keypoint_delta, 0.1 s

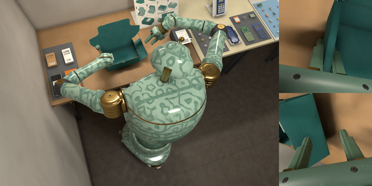R 119 1157 811, -58 79 -21, 74 62 27, 52. L -189 1221 713, -19 83 53, 94 -1 35, 9. Base. Camera 2046, 4 93 36, 100 -4 0

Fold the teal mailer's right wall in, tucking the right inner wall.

R491506499494489495497499496 L499509499490497499506497505 B500500500
